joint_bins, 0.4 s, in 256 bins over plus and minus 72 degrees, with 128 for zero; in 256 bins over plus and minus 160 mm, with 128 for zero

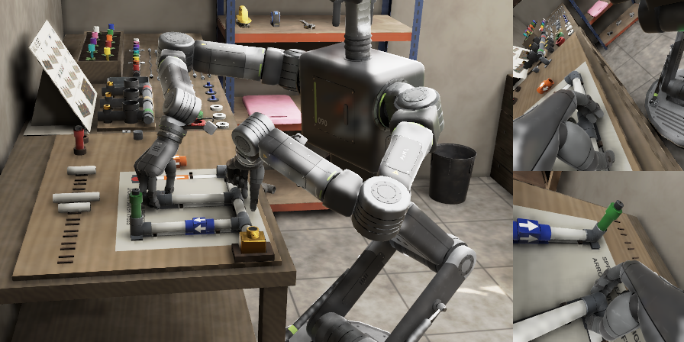R joints 105 37 -105 107 64 -58 61, 528 -91 888, -4 0 -100, 95 32 -4, 28, tips 14 25 124, 23 67 125, 6 68 125, -10 42 59, -21 41 53. L joints 74 33 -65 111 102 -80 -42, 357 30 897, 0 0 -100, 43 90 0, 52, tips 14 -13 124, 24 -81 126, 5 -80 125, -10 -40 66, -22 -39 59. Torso joints 228. Base. Camera 1194 1227 1571, -53 -75 -38, -82 57 2

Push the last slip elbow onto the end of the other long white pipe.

128 128 128 128 128 128 128 91 126 122 129 129 133 129 128 133 129 128 128 128 128 128 128 128 128 128 128 128 128 128 138 128 128 128 128 128 128 129 128 128 128 128 128 128 128 128 128 128 128 128
